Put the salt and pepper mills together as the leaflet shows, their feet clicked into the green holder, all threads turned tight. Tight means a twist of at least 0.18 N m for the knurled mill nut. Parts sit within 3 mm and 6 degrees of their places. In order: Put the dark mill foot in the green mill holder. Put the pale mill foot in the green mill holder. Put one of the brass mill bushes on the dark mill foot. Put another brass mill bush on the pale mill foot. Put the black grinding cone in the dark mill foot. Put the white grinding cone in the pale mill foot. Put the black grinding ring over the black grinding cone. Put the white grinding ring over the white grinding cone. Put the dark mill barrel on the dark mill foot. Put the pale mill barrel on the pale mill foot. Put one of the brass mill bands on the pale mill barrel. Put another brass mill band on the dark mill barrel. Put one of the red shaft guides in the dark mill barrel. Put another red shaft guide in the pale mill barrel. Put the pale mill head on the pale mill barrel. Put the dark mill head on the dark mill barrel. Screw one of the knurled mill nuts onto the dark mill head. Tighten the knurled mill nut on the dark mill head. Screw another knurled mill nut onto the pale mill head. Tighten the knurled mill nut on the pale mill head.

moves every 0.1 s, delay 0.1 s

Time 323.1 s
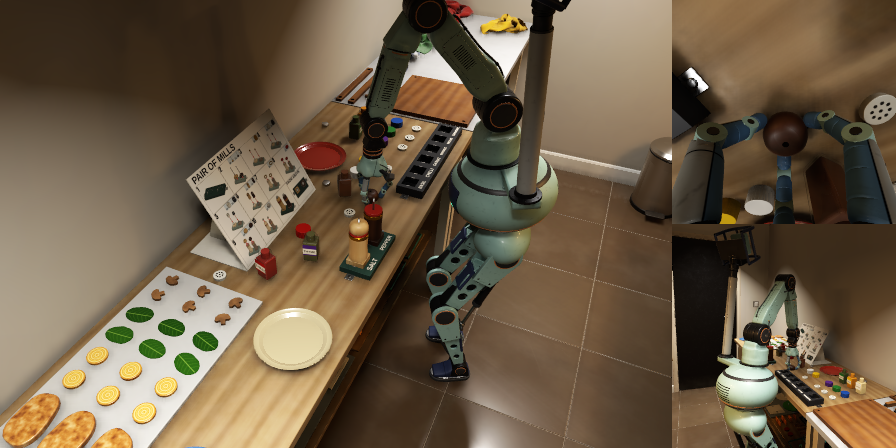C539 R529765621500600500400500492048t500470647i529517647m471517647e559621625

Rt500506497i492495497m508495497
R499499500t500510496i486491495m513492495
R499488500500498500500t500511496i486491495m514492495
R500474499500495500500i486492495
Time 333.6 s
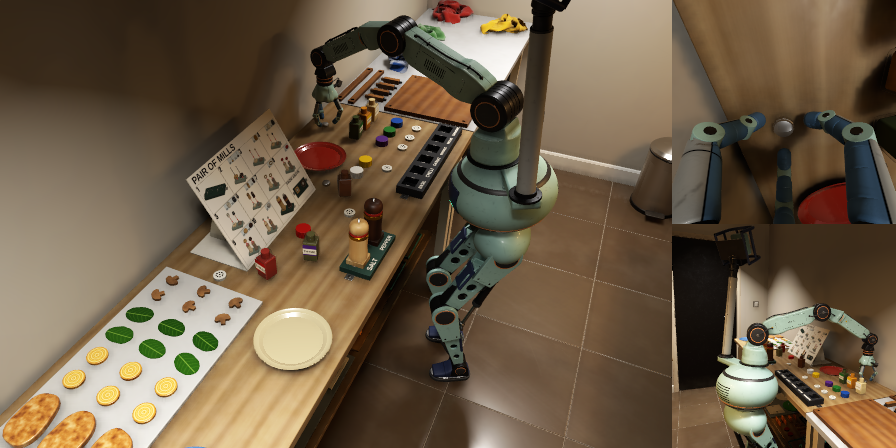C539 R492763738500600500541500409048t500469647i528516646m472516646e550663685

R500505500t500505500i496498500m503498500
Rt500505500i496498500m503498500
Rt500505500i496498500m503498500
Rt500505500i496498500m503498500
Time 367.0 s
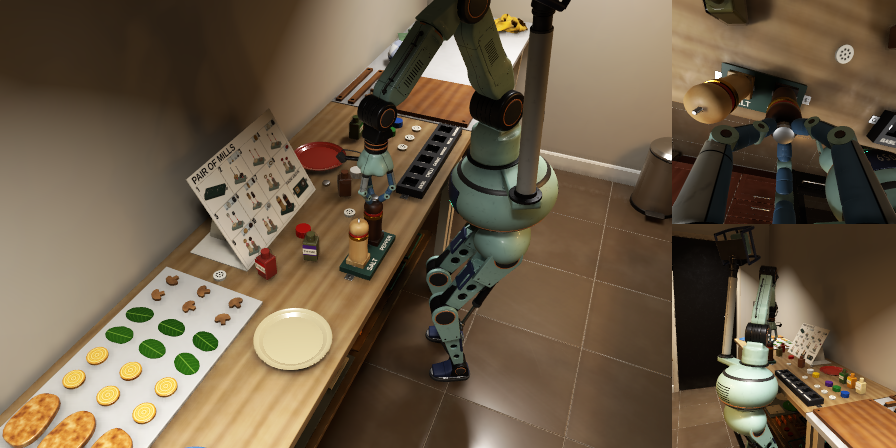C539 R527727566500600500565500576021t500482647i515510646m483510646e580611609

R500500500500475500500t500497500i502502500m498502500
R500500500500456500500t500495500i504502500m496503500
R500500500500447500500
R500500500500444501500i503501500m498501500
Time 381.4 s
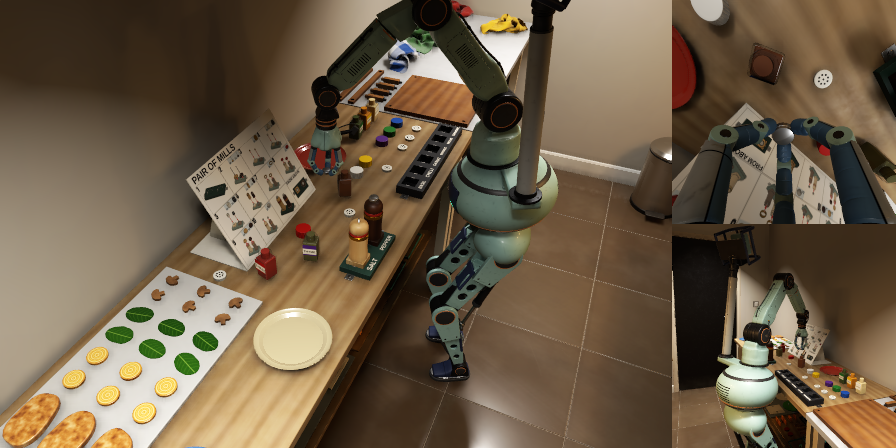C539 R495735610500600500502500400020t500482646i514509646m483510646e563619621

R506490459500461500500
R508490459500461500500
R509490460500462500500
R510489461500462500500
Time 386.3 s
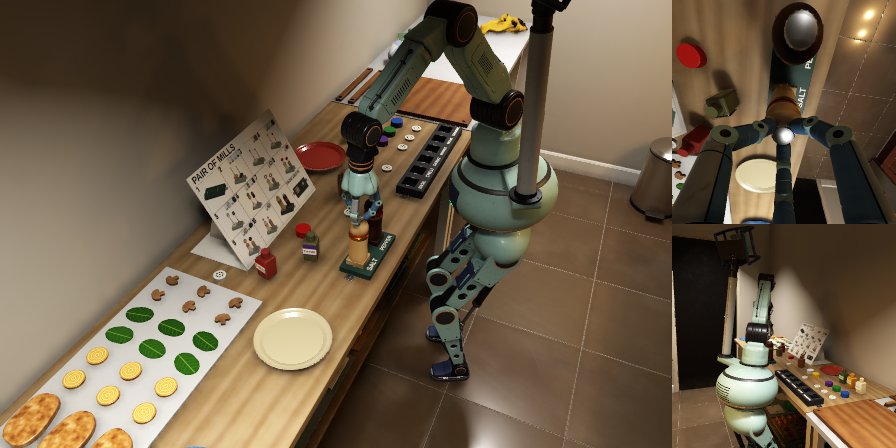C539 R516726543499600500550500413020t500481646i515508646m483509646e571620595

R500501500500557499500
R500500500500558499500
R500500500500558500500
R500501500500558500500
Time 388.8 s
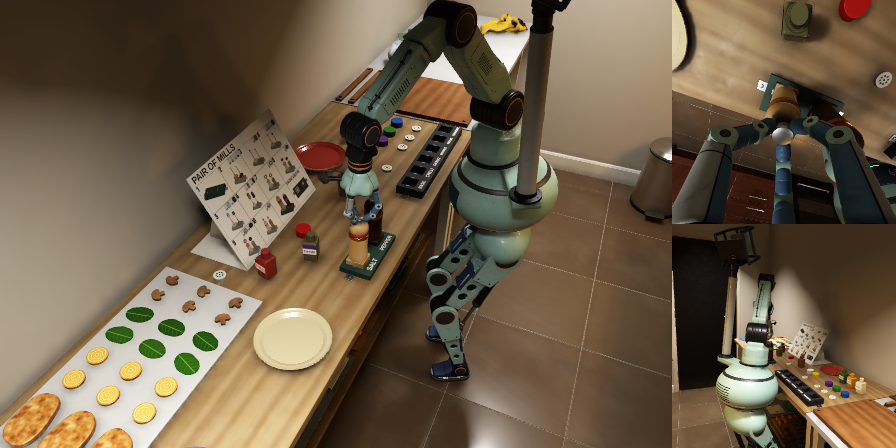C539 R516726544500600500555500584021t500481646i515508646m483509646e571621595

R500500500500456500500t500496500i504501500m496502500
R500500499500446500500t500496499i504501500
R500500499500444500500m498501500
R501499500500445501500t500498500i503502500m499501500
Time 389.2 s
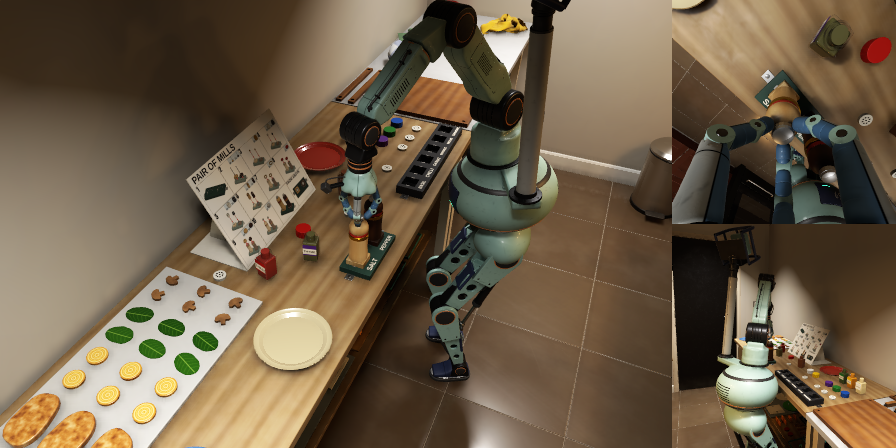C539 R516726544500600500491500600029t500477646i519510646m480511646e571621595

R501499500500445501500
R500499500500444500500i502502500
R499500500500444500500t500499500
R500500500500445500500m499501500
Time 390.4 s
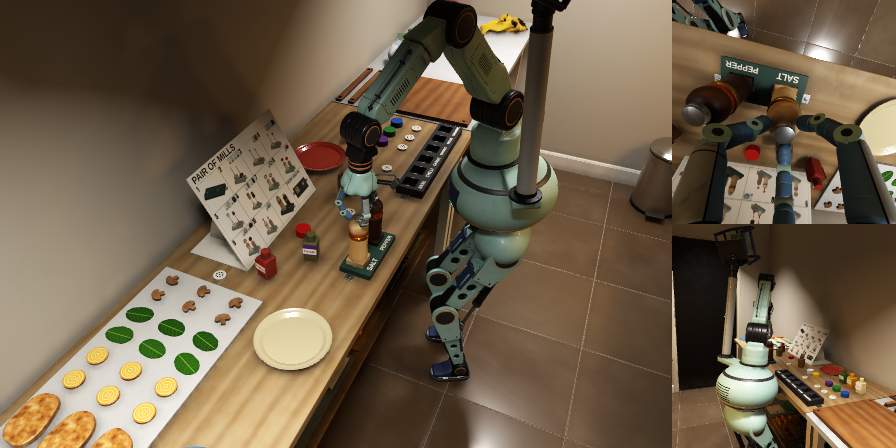C539 R516726544500600500448500414034t500475646i522512646m478512647e571621595

R500500500500444500500
R500500500500444500500
R500500500500445500500
R500500500500446500500
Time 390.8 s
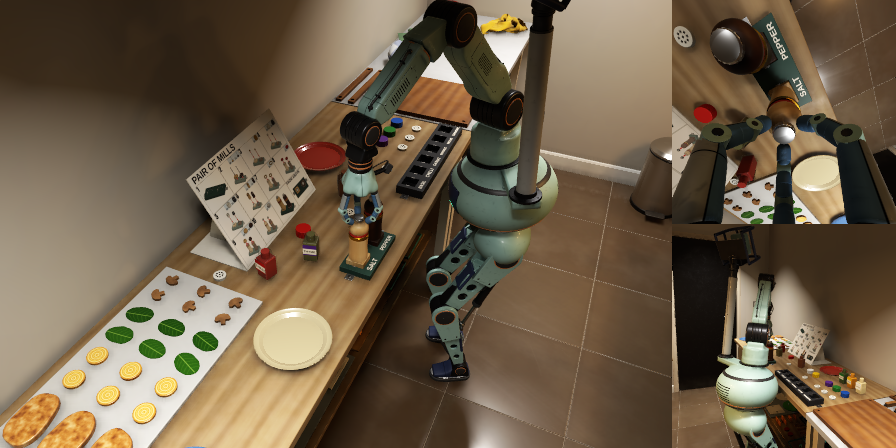C539 R516726544500600500530500405034t500475646i522512646m478512647e571621595

R500500500500445501500
R500500500500445501500
R500500500500445500500
R500500500500445500500
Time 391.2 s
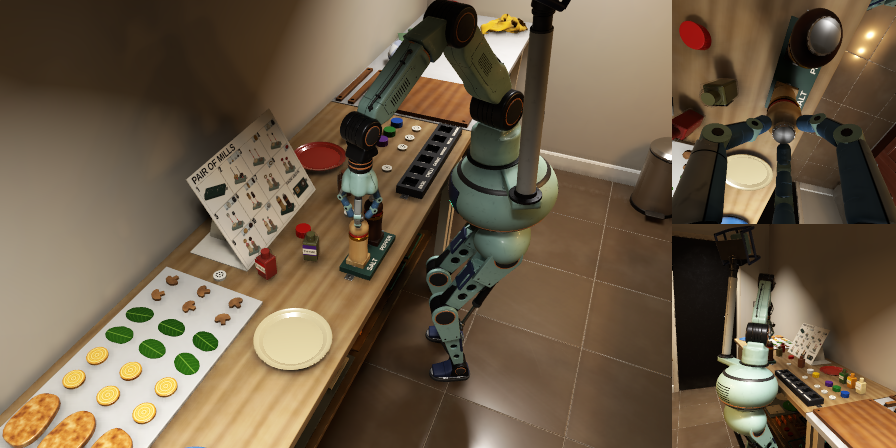C539 R516726544500600500591500458034t500475646i522512646m478512647e571621595

R500500500500445501500
R500500500500444501500
R500500500500448500500
R500500500500469500500
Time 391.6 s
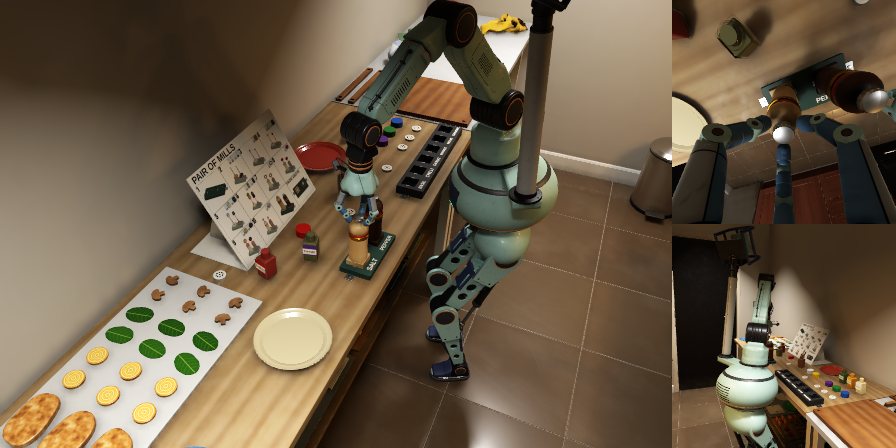C539 R516726544500600500592500539034t500475646i522512646m478512647e571621595

R500500500500489500500
hold
hold
Rt500504500i496498500m505497500
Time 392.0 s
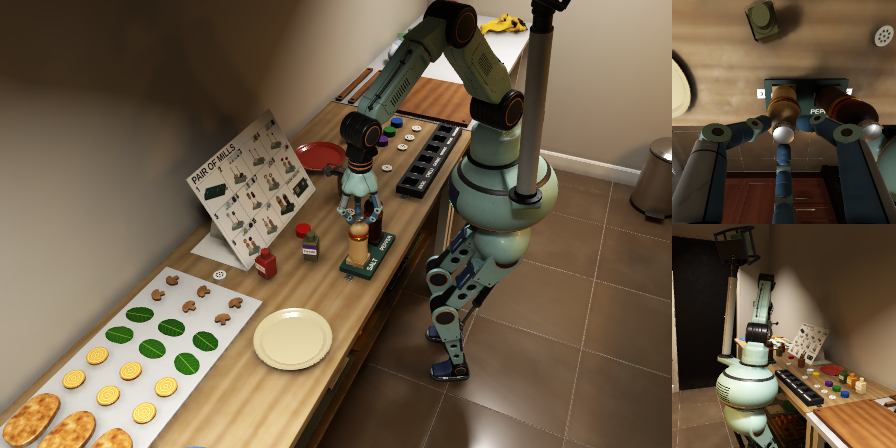C539 R516726544500600500583500556034t500475646i522512646m478512647e571621595

R500499500500501500500
R500499500500502500500t500504500i496498500m505497500
Rt500504500i496498500m505497499
R500500500500501500500t500504500i496498500m505497500
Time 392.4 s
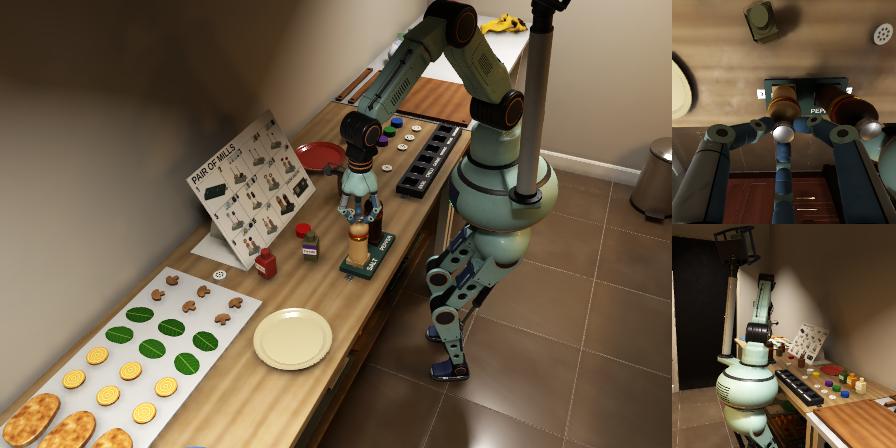C539 R516726544500600500584500554025t500479646i518510647m483510647e571621595

R500500500500505500500t500499500i496497500m501500500
R500501500500524500500t500504498i494497497m506497497
R500501500500544500500t500509496i488494494m512493493
R500500500500553499500t500512495i485493492m515490491
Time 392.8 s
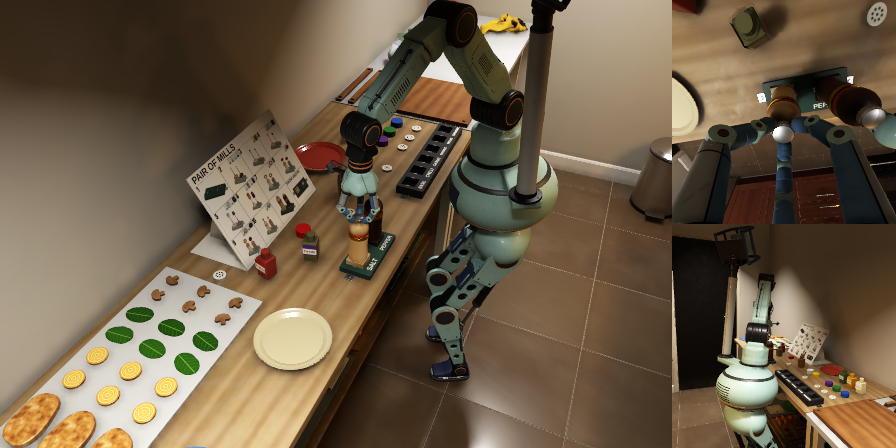C539 R516726544500600500598500522022t500480646i517508646m485510647e571621595

R499500500500556499500t500510496i487495494m513491493
R499500500500555500500i486494493m514490492
R500499500500555500500t500511495i484493492m515488491
R500500500500556500500
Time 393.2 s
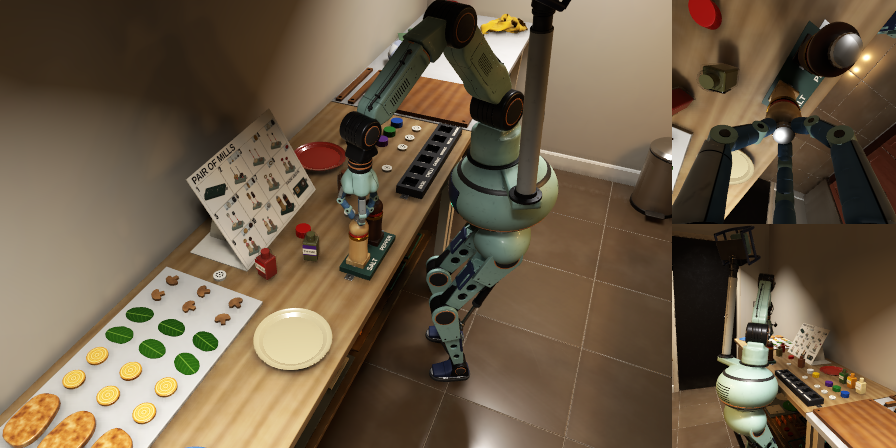C539 R516726544500600500581500442020t500481646i516508646m485510646e571621595

R499500500500555500500
R500499500500554500500
R500500500500554499500
R499500501500555499500
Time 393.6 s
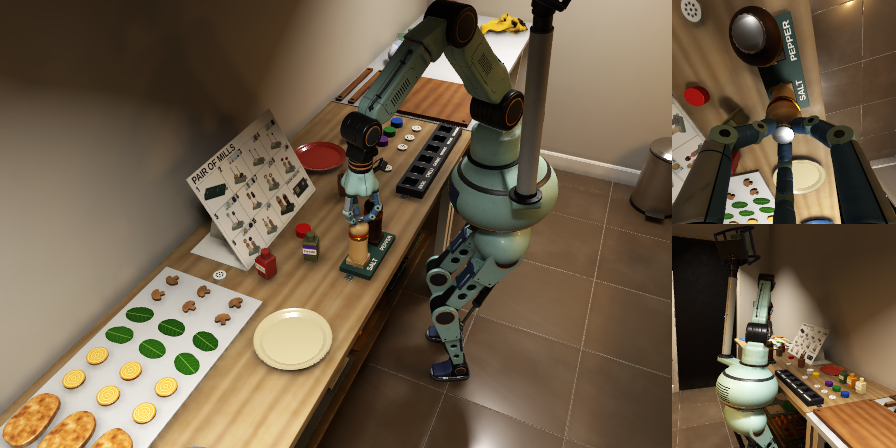C539 R516726543500600500511500401020t500482646i516508646m485510646e571621595

R499499501500556500500i484494492m514487491
R500500501500556500500
R500500501500554499500
R500499501500554499500
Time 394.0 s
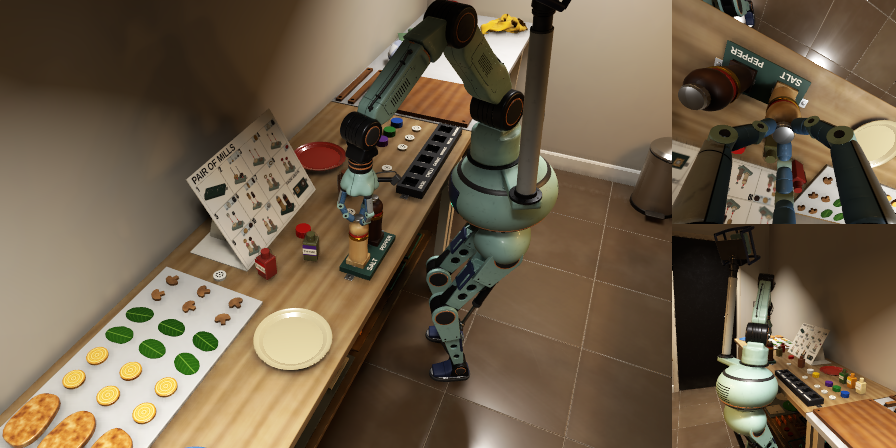C539 R516726543500600500434500425020t500482646i516509646m485509646e571621595

R500500501500555500500
R500500501500556500500
R500499501500556499500
R500500501500556499500
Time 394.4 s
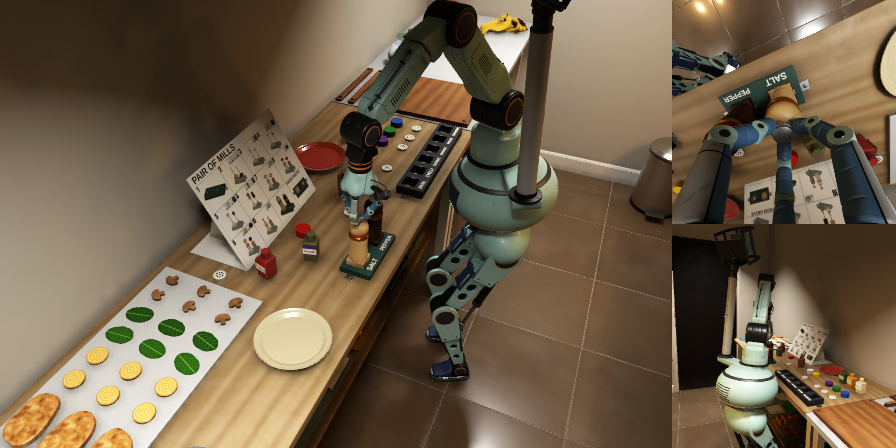C539 R516726543500600500400500500020t500481646i515509646m485509646e571621595

R501500501500554499500
R501499500500556499500
R501500500501555500500
R501500500501554500500
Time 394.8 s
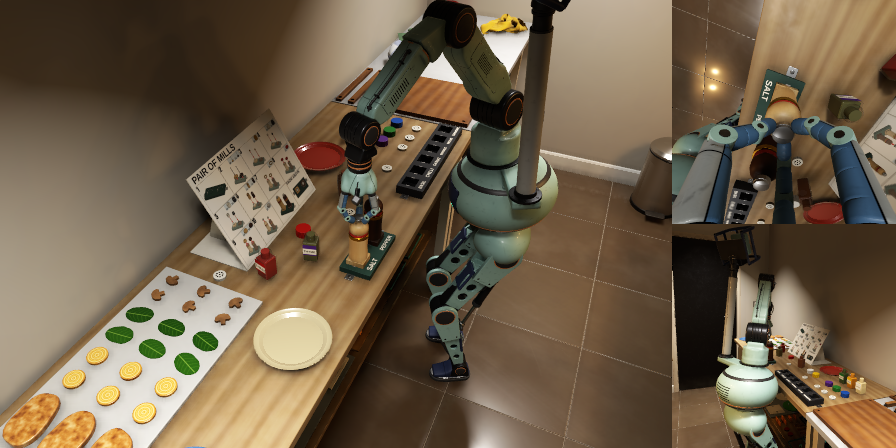C539 R516726544500600500433500574020t500481646i515509646m485509646e571621595

R501500500500555499500
R501500500499555499500
R501500500500555500500
R501500500500556500500
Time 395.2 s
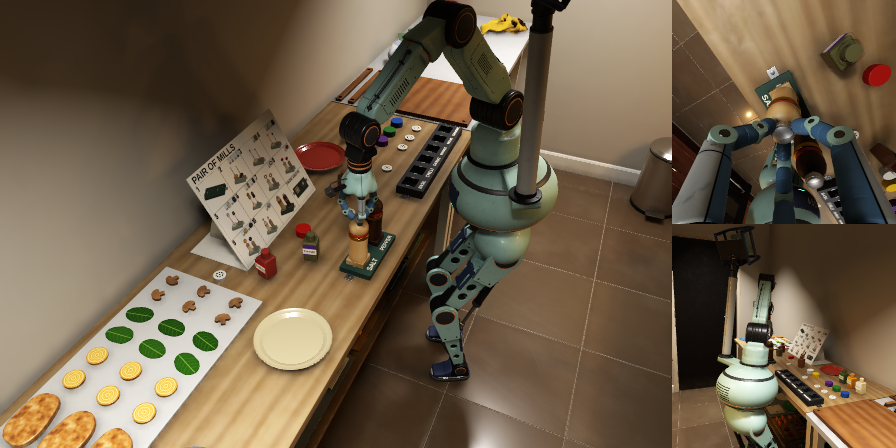C539 R516726544500600500510500599020t500481646i515509646m485509646e571621595

R500500499500551500500
R500499499500532500500
R500499499500511500500
hold
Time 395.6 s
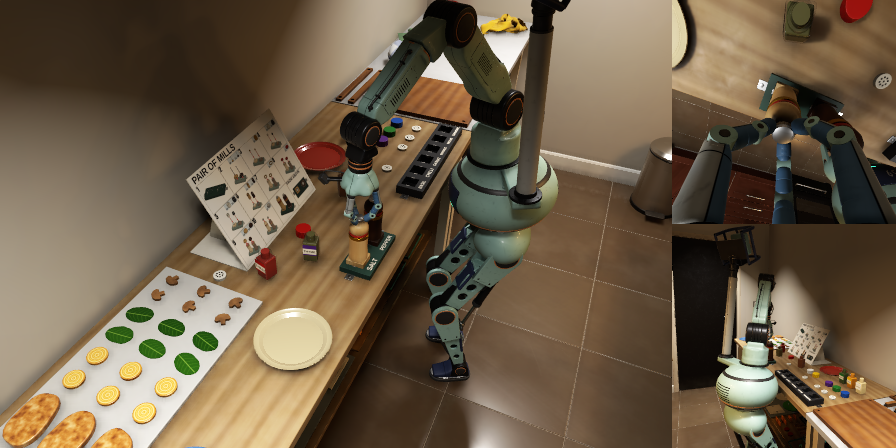C539 R516726544500600500556500583020t500481646i515509646m485509646e571621595

hold
R500500499500499500500t500509496i488495494m511490493
R500500499500494500500t500503499i496498498m504497498
R500499499500475500500t500499500i501500500m499501500
R500500500500455500500t500497500i503501500m498502500
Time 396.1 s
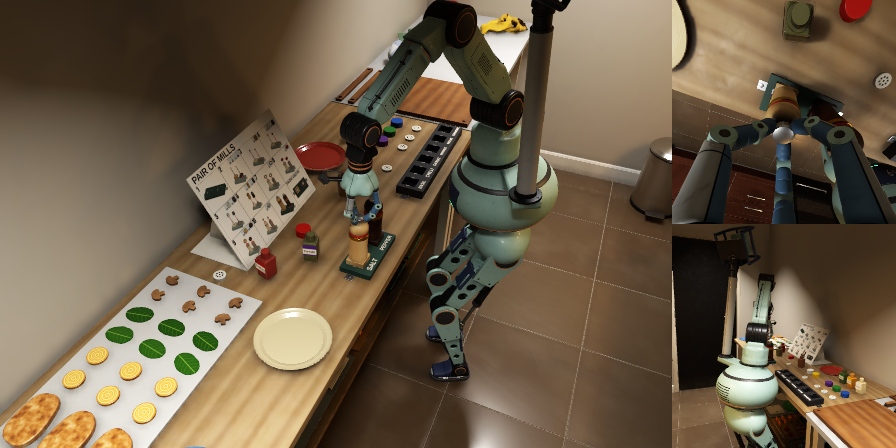C539 R516726544500600500549500587022t500481646i516510646m484509647e571621595

R500500500500447500500t500495500i504502500m497502500
R500500500500444500500
R500500500499445500500t500498500m498501500
R500500500499445500500i502501500m498501500
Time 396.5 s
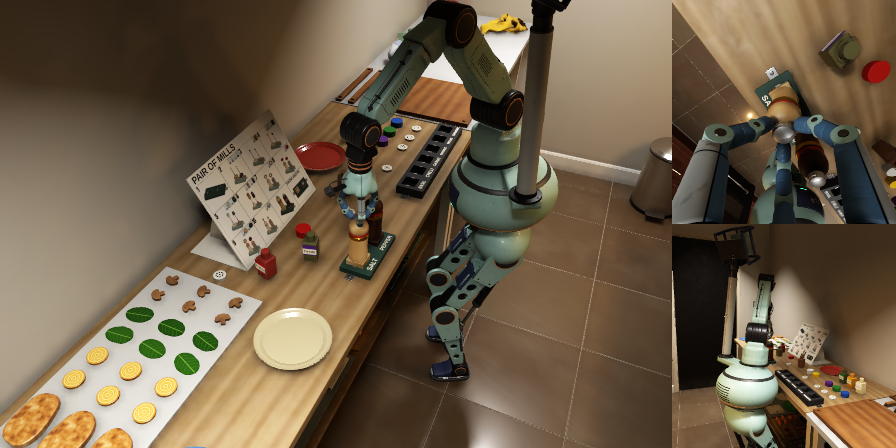C539 R516726543500600500472500596030t500476646i519512646m481511647e571621595

R500500500500444501500t500499500m498501500
R500500500500445501500
R500500500500445500500
R500500501500445500500i501500500
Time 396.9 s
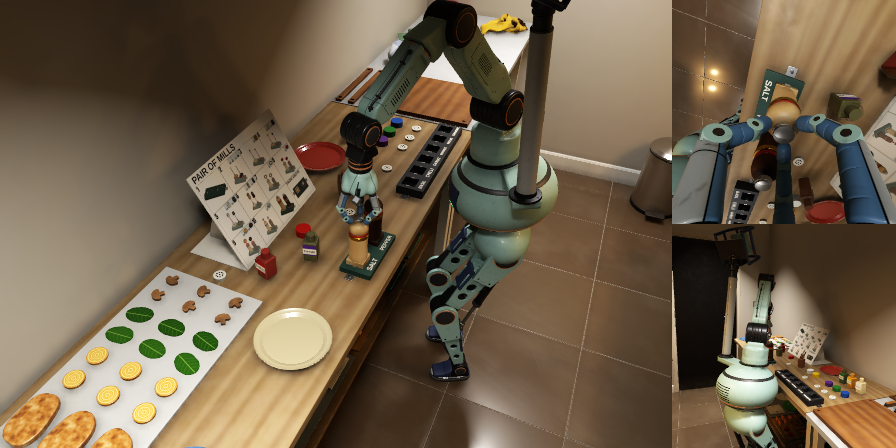C539 R516726543500600500410500543033t500475646i521512646m479512647e571621595

R500500500500445500500
R500500500500445500500
R500500500500444500500
R500500500500446501500
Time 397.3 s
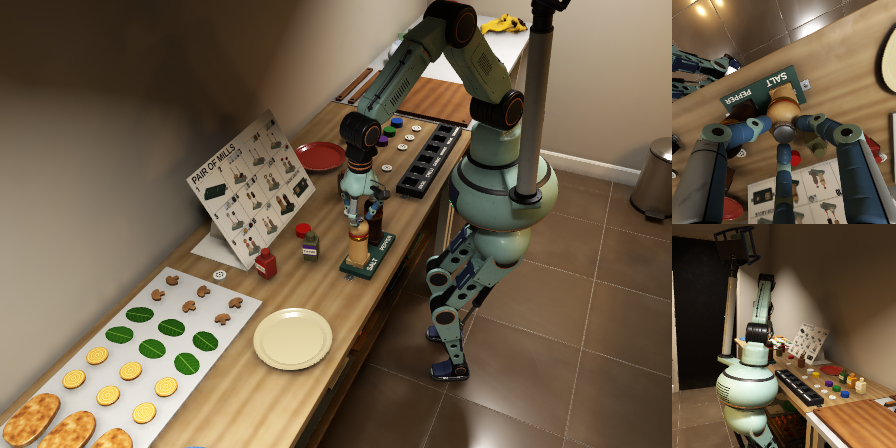C539 R516726544500600500408500460033t500475646i522512646m479512647e571621595

R500500500500445501500
R500500500500445500500
R500500500500445500500
R500500500500445500500
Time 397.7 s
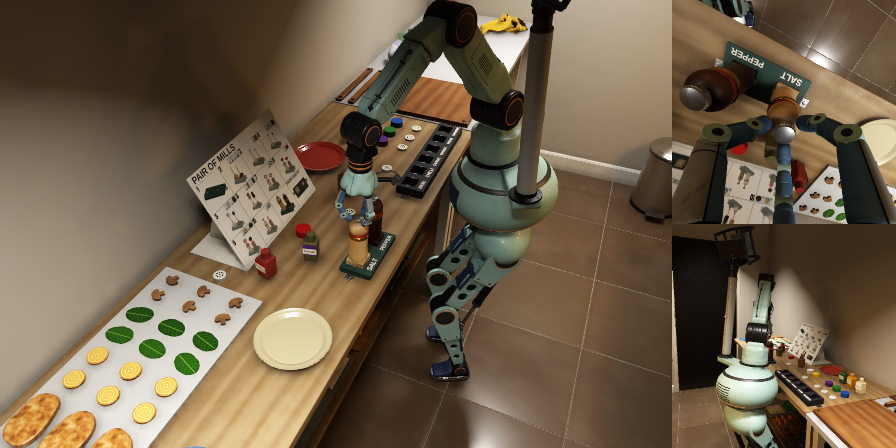C539 R516726544500600500468500405033t500475646i522512646m479512647e571621595

R500500500500445500500
R500500500500444501500
R500500500500446501500
R500500500500445500500
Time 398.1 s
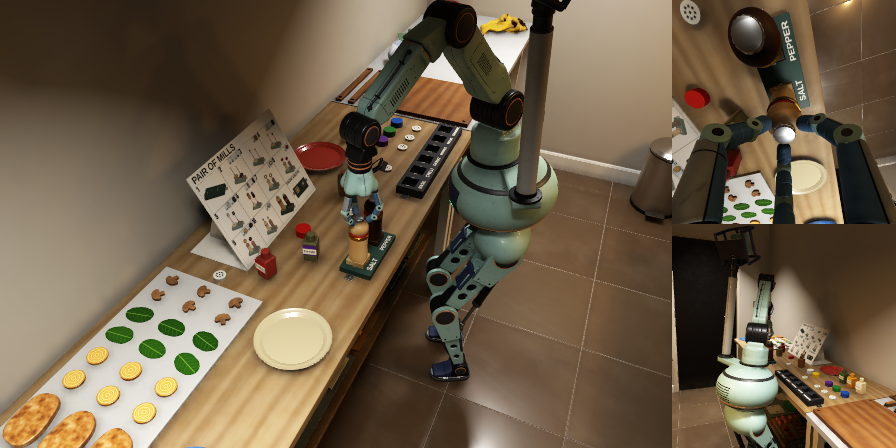C539 R516726544500600500549500413033t500475646i522512646m479512647e571621595

R500500500500446500500
R500500500500446501500
R500500500500445501500
R500500500500444500500
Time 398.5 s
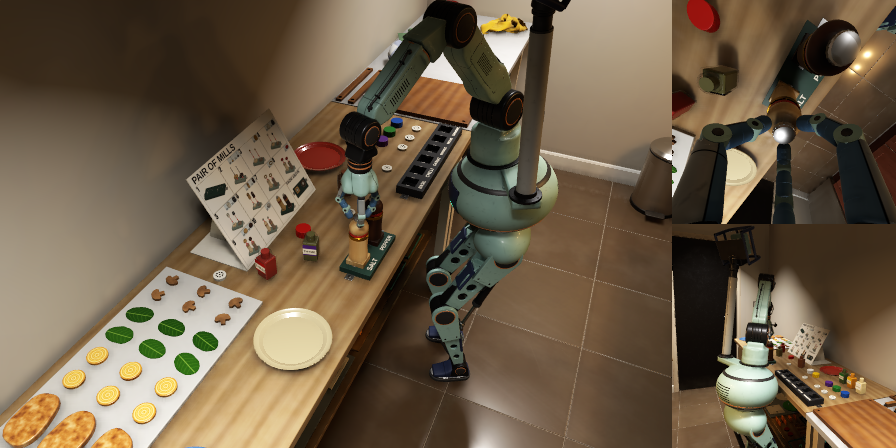C539 R516726544500600500597500477033t500475646i522512646m479512647e571621595

R500500500500444500500
R500500500500449500500
R500500500500468500500
hold
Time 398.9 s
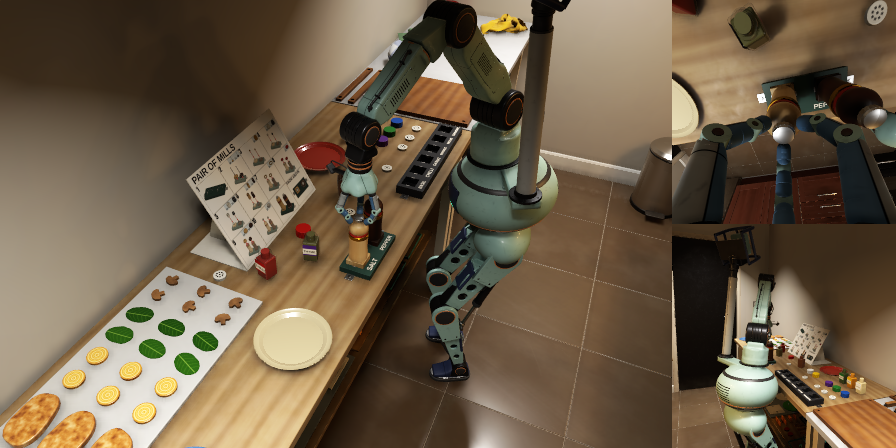C539 R516726544500600500586500552033t500475646i522512646m479512647e571621595

R500500500499498500500
hold
hold
R500500500501501500500t500504500i496498500m505497500
